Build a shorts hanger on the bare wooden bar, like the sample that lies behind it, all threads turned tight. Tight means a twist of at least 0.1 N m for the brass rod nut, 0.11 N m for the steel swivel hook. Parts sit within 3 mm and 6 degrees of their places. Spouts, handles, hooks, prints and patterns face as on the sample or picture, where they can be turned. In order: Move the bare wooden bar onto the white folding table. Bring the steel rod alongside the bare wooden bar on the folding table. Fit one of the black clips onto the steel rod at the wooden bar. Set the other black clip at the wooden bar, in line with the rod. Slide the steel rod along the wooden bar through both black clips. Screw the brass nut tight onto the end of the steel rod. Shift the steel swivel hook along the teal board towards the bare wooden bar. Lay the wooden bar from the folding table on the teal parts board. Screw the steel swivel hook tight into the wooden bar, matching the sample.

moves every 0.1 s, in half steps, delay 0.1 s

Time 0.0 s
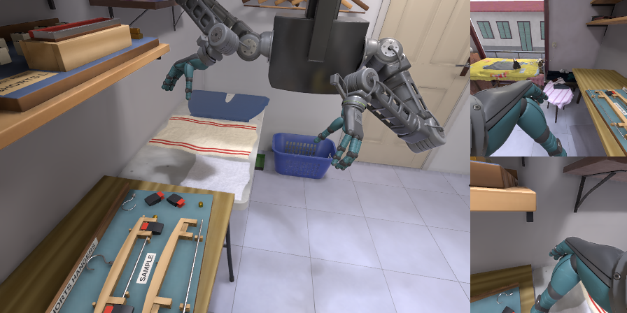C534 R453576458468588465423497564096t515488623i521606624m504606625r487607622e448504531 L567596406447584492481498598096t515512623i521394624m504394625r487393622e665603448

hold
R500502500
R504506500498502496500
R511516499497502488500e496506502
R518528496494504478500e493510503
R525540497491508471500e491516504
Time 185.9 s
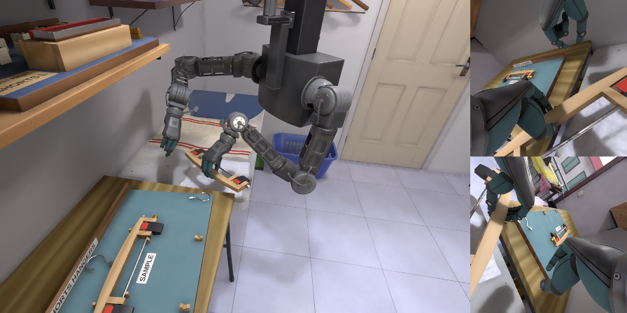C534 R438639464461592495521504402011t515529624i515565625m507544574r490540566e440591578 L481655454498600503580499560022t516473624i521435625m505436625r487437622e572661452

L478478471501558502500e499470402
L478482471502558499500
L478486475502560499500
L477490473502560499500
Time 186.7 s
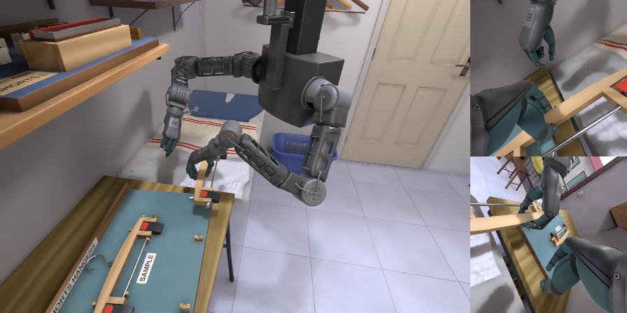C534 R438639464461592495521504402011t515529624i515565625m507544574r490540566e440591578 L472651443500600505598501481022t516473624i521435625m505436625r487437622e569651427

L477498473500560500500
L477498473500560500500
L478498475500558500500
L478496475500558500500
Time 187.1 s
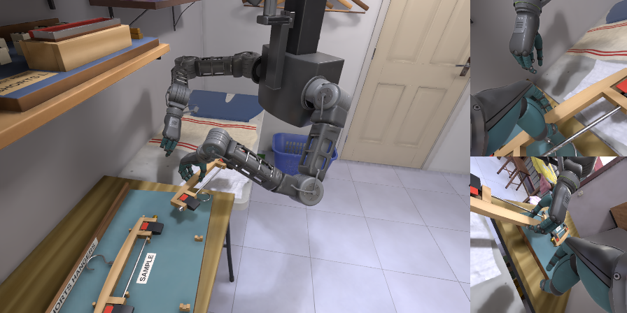C534 R438639464461592495521504402011t515529624i515565625m507544574r490540566e440591578 L467651437502600505582501442022t516473624i521435625m505436625r487437622e562645421

L477498473500558500500
L477498473500560500500e440460490
L477498473500560500500
L476496476499560498500
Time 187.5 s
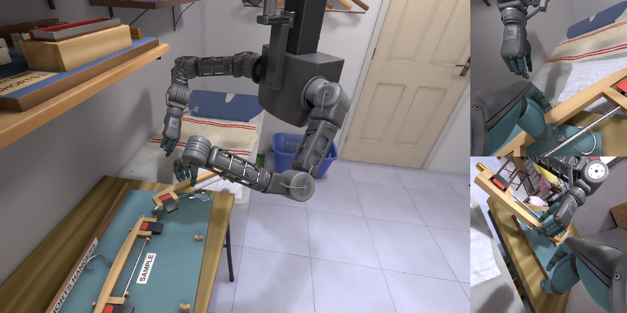C534 R438639464461592495521504402011t515529624i515565625m507544574r490540566e440591578 L463651433503600504555502417022t516473624i521435625m505436625r487437622e554639418

L477498473499558498500e439438486
L477496473500558500500e445424477
L477498473498558501500e445418481
L479500472498558501500e439416493
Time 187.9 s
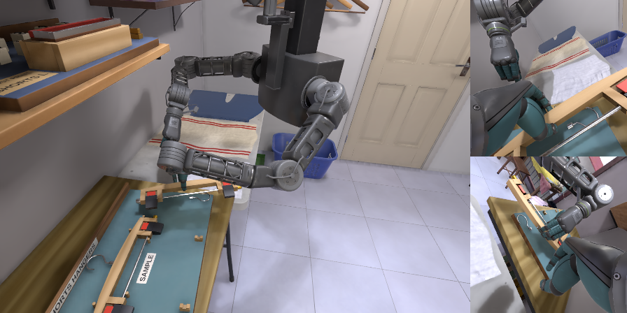C534 R438639464461592495521504402011t515529624i515565625m507544574r490540566e440591578 L458650427504600503512503401022t516473624i521435625m505436625r487437622e539622415

L478504475500556500500e437424511
L481508478500550500500e441432520
L484512483500542500500e446442527
L489514485498532501500e458452524
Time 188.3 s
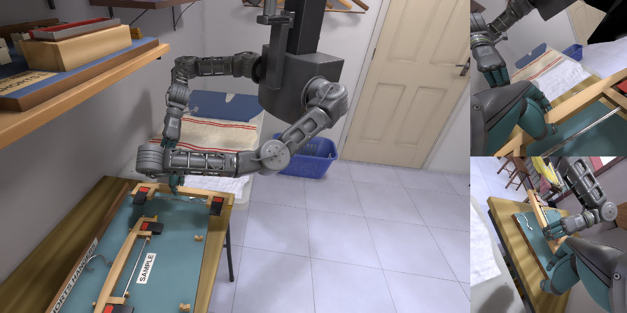C534 R438639464461592495521504402011t515529624i515565625m507544574r490540566e440591578 L454652423504600503476503403022t516473624i521435625m505436625r487437622e527608418

L491516489498522501500e468462521
L494514492497514499500t500465485m500508497r501505498
L498512495
L500506500
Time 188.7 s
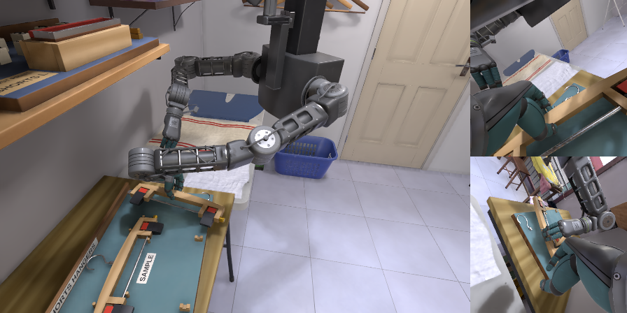C534 R438639464461592495521504402011t515529624i515565625m507544574r490540566e440591578 L452655421504600502465503406022t515473624i521435625m504436625r488437621e522603422

L500502500498500501500
hold
hold
hold
hold
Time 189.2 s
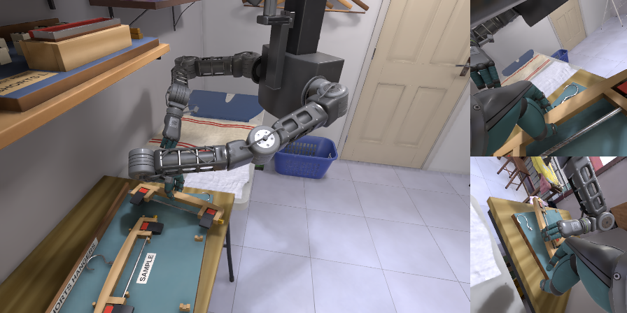C534 R438639464461592495521504402011t515529624i515565625m507544574r490540566e440591578 L452656421504600501465503406022t515473624i521435625m504435625r488437621e522603422

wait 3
L497502499
L495506498497498499500r501504499
L491512500497496499500
L489516501498494501500
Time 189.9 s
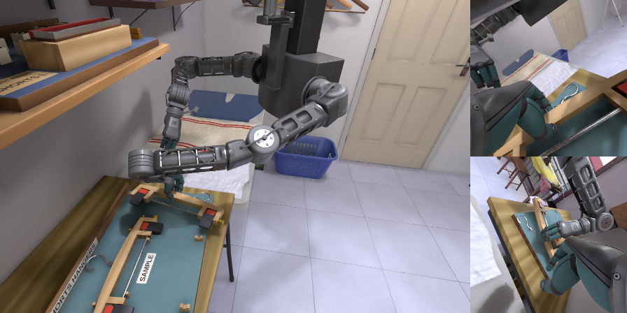C534 R438639464461592495521504402011t515529624i515565625m507544574r490540566e440591578 L452657421504600501466502406022t515473624i521435625m504435625r488436622e521603423

L489520501
L495520498498498501500
L497518499
L499516498
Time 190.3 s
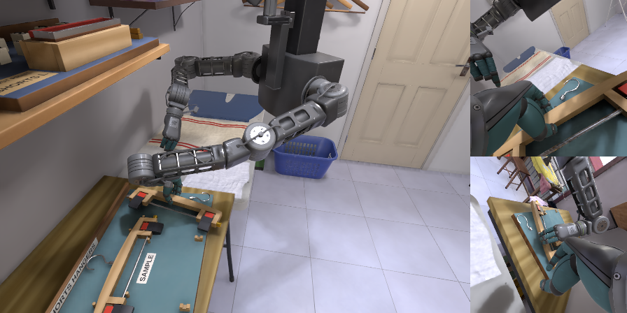C534 R438639464461592495521504402011t515529624i515565625m507544574r490540566e440591578 L450661421504600500468502405022t514473624i521435625m504435625r489436622e519603426

L497512499
L498508501
L498502501
hold
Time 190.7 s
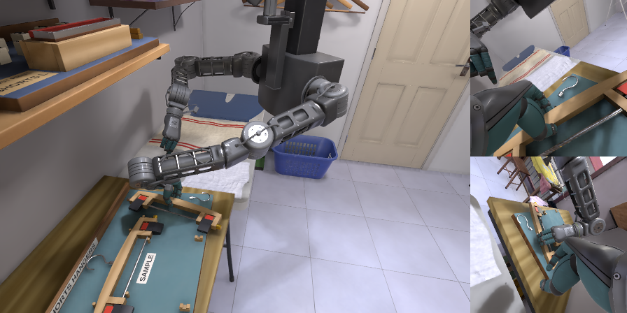C534 R438639464461592495521504402011t515529624i515565625m507544574r490540566e440591578 L450664421504600500468501405022t514473624i521435625m504435625r489436622e518603428

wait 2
L500500500t501481494i500510497m500504498r500502499
Lt500499500i500501500m500501500r500501500
Lt500502500i500498500m500498500r500498500
Lt500504500i500496500m500496500r500496500
Lt500506500i500493500m500493500r500493500
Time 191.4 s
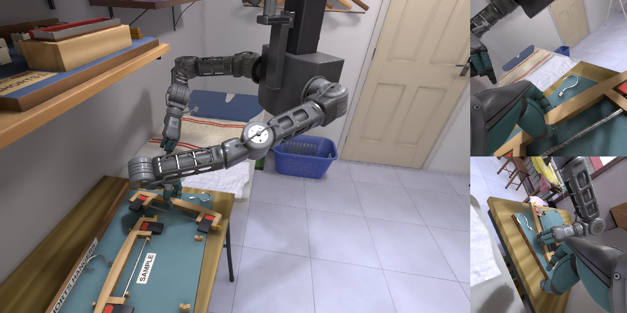C534 R438639464461592495521504402011t515529624i515565625m507544574r490540566e440591578 L450664421504600500468501405027t515476624i521433625m504434625r488434622e519603428

Lt500504500i500494500r500493500
Lt500502500i500497500r499496500
Lt500499500
hold
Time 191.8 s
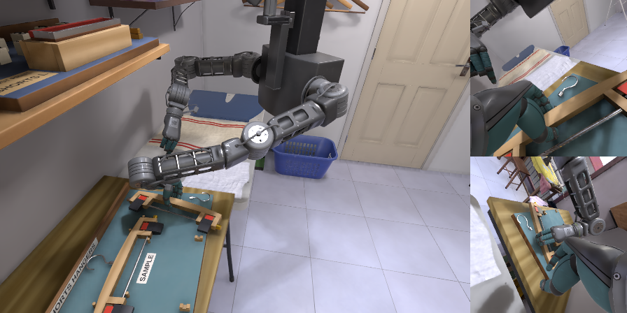C534 R438639464461592495521504402011t515529624i515565625m507544574r490540566e440591578 L450664421504600500468501405037t515480624i521427625m504427625r488427622e519603428

hold
R504500498
R509500496499500503500
R520502491498500505500 L500498500
R534504482498498510500 L500494500
R548504476497498512500 L499488498503498501500
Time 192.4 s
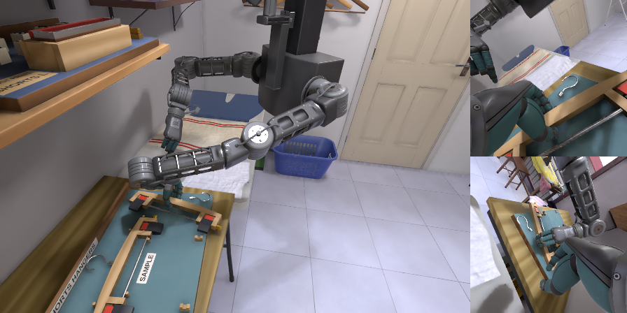C534 R440639463460591495521504402011t515529624i515565625m507544574r490540566e440591578 L450664421504600500468501405036t515479624i521427625m504427625r487427622e519603428

R561504470496498515500 L497480499
R568506467495498518500 L490478502502498508500
R572506465494498520500 L480480505502498514500
R568508462493498519500 L472490506506498522500
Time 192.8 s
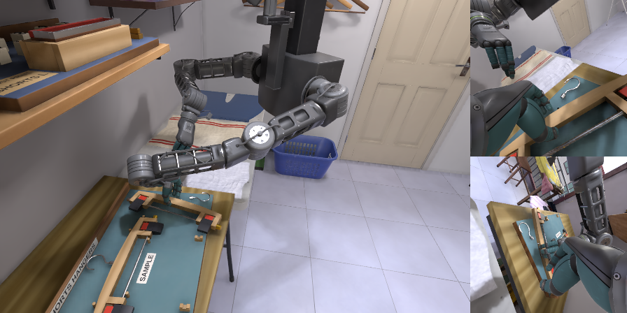C534 R451640457451587492522503402011t515529624i515565625m507544574r490540566e440593570 L449660421502600501469502405036t515479624i521427625m504427625r487427622e520603426

R561508457495498518500e509510434 L461496511508496527500
R546510452497498517500e512504431 L457500511510496531500
R534512445496498515500 L460500509509496529500
R524522441497498512500 L466500507507496525500
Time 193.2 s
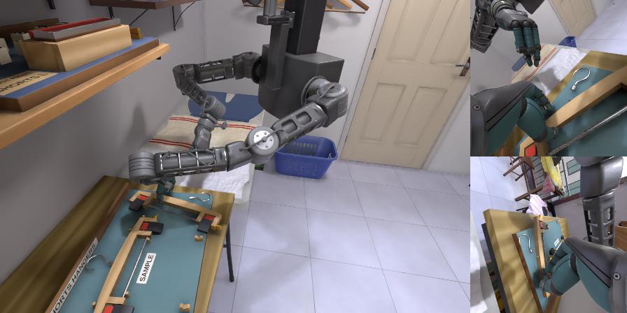C534 R464641447439578488523502403011t515529624i515565625m507544574r490540566e443596553 L440659424482598506472501404036t515479624i521427625m504427625r487427622e522605423

R512532440496498511500 L477502506504498518500
R506542445497498508500 L486502504502498510500
R504552450497500508500
R502552457497500508500
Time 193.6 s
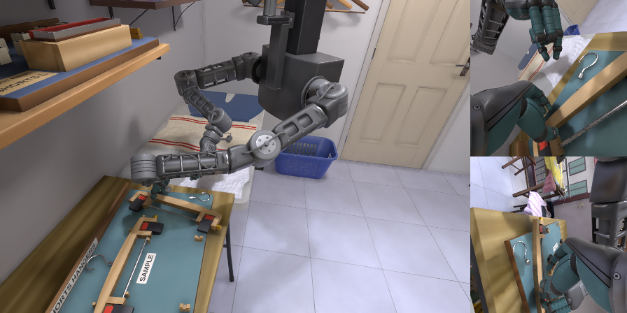C534 R466648435434574485524502403011t515529624i515565625m507544574r490540566e447601542 L436659425471595509474501404036t515479624i521427625m504427625r487427622e523607422

R504548465
R502536475499498503500
R501524484499498503500e509508487
R500512491e505500491
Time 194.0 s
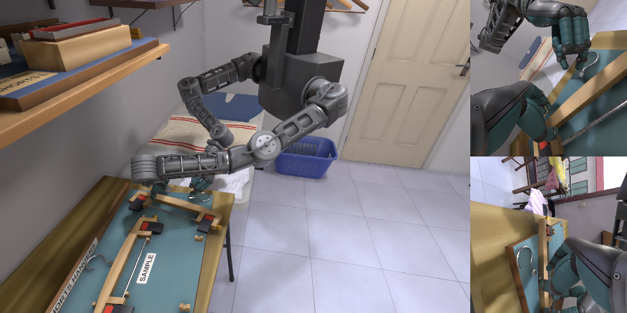C534 R466656429432571485524502403011t515529624i515565625m507544574r490540566e450605538 L436659425471595509474501404036t515479624i521427625m504427625r487427622e523607422

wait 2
R500500500
hold
R500502500
R500504500 L500502500
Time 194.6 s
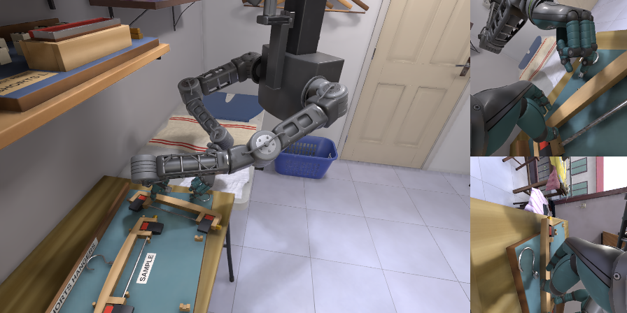C534 R467658427431571484524501403011t515529624i515565625m507544574r490540566e451605537 L436659425471595509474501404036t515479624i521427625m504427625r487427622e523607422

R501508502497500499500 L500508500500502500500
R501512502 L503514501
R501516502496500500500 L503518501500502500500
R500518500 L503520501
